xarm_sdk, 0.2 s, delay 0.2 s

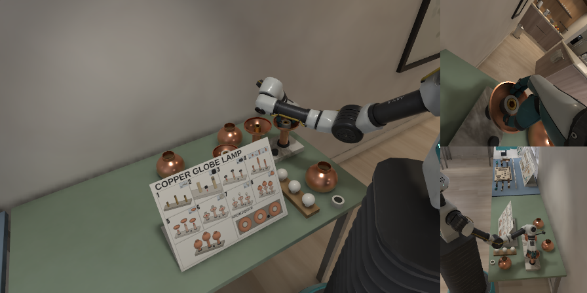R 427 -516 152, 0 0 -100, -69 -73 0, 48, tips 15 14 124, 24 78 125, 6 77 125, -10 41 61, -22 40 55. Base. Camera 314 513 857, 30 -71 -64, -94 -35 -5
arm.set_servo_cartesian([426.6, -515.5, 151.9, 179.9, 0.2, -43.4])
arm.set_gripper_position(429)
arm.move_thumb(14.7, 14.2, 124.0)
arm.move_index(24.0, 77.8, 125.0)
arm.move_middle(5.8, 77.4, 124.9)
arm.move_ring(-9.9, 41.0, 60.6)
arm.move_little(-21.9, 40.1, 55.0)
base.move(0.0, 0.0, 0.0)

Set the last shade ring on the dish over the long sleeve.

arm.set_servo_cartesian([426.6, -515.8, 158.0, 180.0, 0.2, -36.3])
arm.set_gripper_position(423)
arm.move_thumb(14.5, 15.4, 123.8)
arm.move_index(24.1, 78.7, 125.1)
arm.move_middle(6.6, 78.0, 125.3)
arm.move_ring(-9.9, 40.5, 66.5)
arm.move_little(-21.5, 39.2, 59.2)
base.move(-0.2, 0.2, 0.0)
